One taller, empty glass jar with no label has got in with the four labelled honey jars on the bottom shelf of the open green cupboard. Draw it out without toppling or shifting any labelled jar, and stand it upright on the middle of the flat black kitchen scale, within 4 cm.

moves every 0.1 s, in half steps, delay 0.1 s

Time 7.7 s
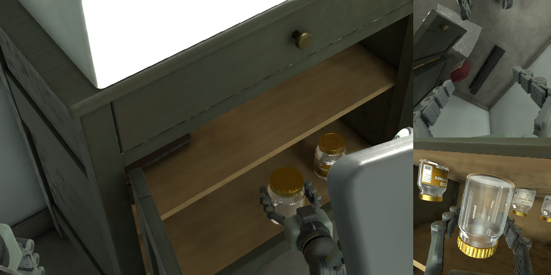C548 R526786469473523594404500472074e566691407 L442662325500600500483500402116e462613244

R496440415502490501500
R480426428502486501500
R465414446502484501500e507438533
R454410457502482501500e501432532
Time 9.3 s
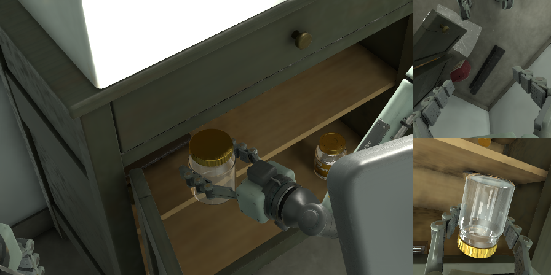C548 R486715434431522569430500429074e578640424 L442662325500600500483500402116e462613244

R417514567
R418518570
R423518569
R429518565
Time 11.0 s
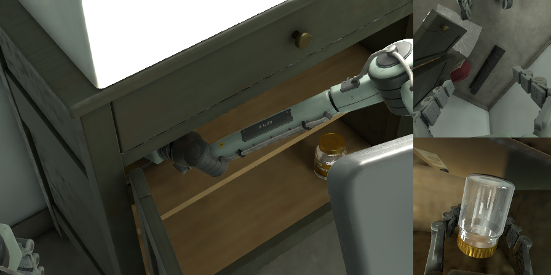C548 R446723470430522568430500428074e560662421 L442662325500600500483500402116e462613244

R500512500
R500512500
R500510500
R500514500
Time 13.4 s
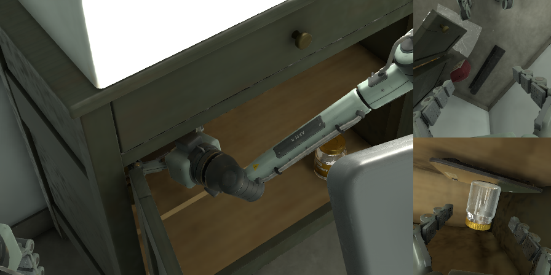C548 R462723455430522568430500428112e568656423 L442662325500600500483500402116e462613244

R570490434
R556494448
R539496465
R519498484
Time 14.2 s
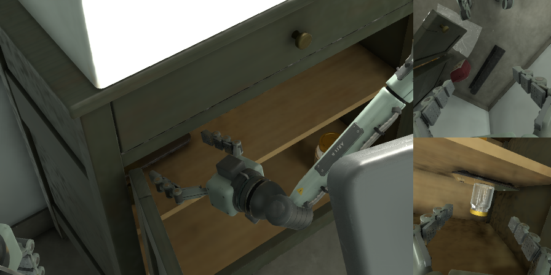C548 R476721440430522568430500428112e574647424 L442662325500600500483500402116e462613244

hold
hold
hold
hold
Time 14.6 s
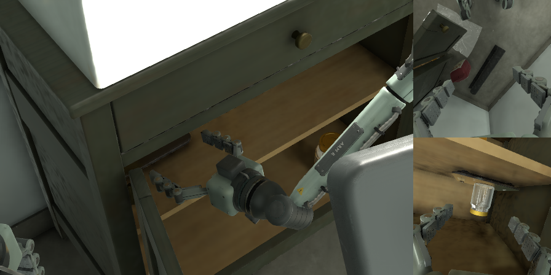C548 R477721440430522568430500428112e574647424 L442662325500600500483500402116e462613244

done
